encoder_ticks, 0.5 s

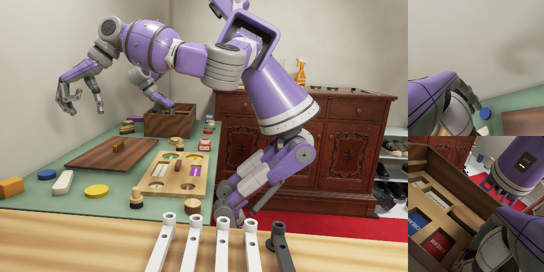R joints 116 6 -105 83 118 -91 -116, 383 30 810, 4 -2 -100, -98 -19 -4, 25, tips 31 10 125, 20 49 123, 4 51 123, -10 40 66. L joints 56 76 -14 105 57 -75 40, 516 453 933, 0 0 -100, -93 -36 0, 53, tips 15 5 124, 21 -62 126, 4 -63 125, -10 -41 66. Torso joints 359. Base. Camera 123 1139 1072, 8 -96 -27, -100 -9 4
3373,2112,858,2991,3389,1013,726,25,31,10,125,20,49,123,4,51,123,-10,40,66,2691,2916,1889,3247,2701,1191,2502,53,15,5,124,21,-62,126,4,-63,125,-10,-41,66,359,0,0,2048

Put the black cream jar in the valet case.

3373,2111,859,2990,3388,1015,725,49,9,-7,123,20,60,126,2,59,125,-10,40,67,2691,2916,1889,3247,2701,1191,2502,53,15,6,124,21,-62,126,4,-63,125,-10,-41,66,359,0,0,2048
